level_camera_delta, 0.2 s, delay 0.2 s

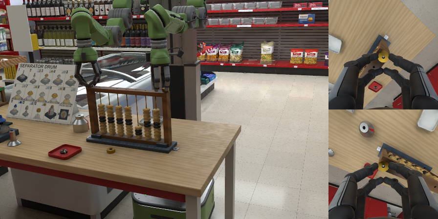R -321 324 1391, 0 100 1, 100 0 5, 20, tips 19 -17 146, 18 19 147, -18 6 143, -18 -6 143. L -28 324 1269, 0 100 0, 17 0 -99, 20, tips 18 18 146, 18 -18 146, -18 -6 142, -18 7 142. Base. Camera 1372, -1 31 95, 100 5 0

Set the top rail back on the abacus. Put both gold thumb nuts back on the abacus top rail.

R485501510500612500485t500511496i500486496m500496498r500504498 L505500515500612500485t500491496i500515494m500502499r500498499 B500500500
